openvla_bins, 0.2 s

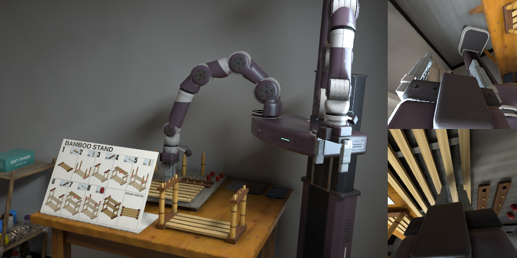R -106 221 2096, -5 98 17, 30 -15 94, 27. L 415 105 1443, -5 98 18, -45 -19 87, 94. Base. Camera 695, 5 -98 -19

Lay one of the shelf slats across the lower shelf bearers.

127 137 130 128 128 128 73 128 128 128 128 128 128 255 128 128 128
